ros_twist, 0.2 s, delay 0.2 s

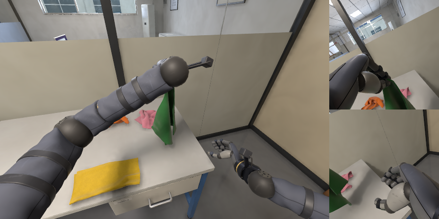R 533 -217 952, 55 69 -48, 80 -60 6, 43, tips 15 18 124, 21 76 125, 4 76 125, -13 77 121, -28 79 109. L 657 -22 1230, 57 -7 -82, -80 -28 -53, 0, tips 15 -41 125, 22 -49 125, 4 -49 126, -12 -47 121, -28 -49 109. Base. Head 0 35. Camera 138 -1 1442, 82 0 -57, 0 -100 0

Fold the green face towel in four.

right_twist: {linear: {x: -0.018, y: 0.065, z: -0.022}, angular: {x: 0.23, y: -0.14, z: -0.54}}
right_gripper: {position: 0.043}
right_thumb: {thumb_x: 0.000, thumb_y: 0.000, thumb_z: 0.000}
right_index: {index_x: 0.000, index_y: 0.000, index_z: 0.000}
right_middle: {middle_x: 0.000, middle_y: 0.000, middle_z: 0.000}
right_ring: {ring_x: 0.000, ring_y: 0.000, ring_z: 0.000}
right_little: {little_x: 0.000, little_y: 0.000, little_z: 0.000}
left_twist: {linear: {x: 0.013, y: -0.006, z: -0.059}, angular: {x: 0.00, y: 0.01, z: 0.07}}
left_gripper: {position: 0.000}
left_thumb: {thumb_x: 0.000, thumb_y: 0.000, thumb_z: 0.000}
left_index: {index_x: 0.000, index_y: 0.000, index_z: 0.000}
left_middle: {middle_x: 0.000, middle_y: 0.000, middle_z: 0.000}
left_ring: {ring_x: 0.000, ring_y: 0.000, ring_z: 0.000}
left_little: {little_x: 0.000, little_y: 0.000, little_z: 0.000}
cmd_vel: {linear: {x: 0.000, y: 0.000}, angular: {z: 0.00}}
head: {pan: 0.00, tilt: 0.00}
